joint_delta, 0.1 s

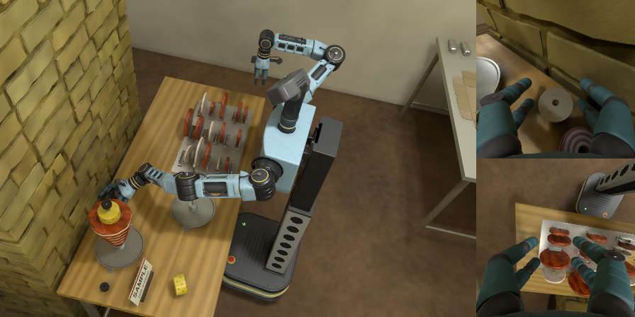R joints 59 126 -47 129 115 -92 -96, 259 -441 285, 0 1 -100, -28 96 1, 50, tips 19 -33 131, 19 33 131, -19 33 131, -19 -33 131. L joints 74 16 -120 46 -148 64 28, 690 319 27, 60 63 -50, 73 -69 0, 70, tips 19 43 131, 19 -43 131, -19 -43 131, -19 43 131. Torso joints 712. Base. Camera 19 1040 1531, 12 -61 -78, -95 -31 10

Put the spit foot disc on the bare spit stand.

R500500500500500500500501t500500500i500500500m500500500r500500501 L500501500500500499500492t500494500i500506500m500506500r500494500 B500500500
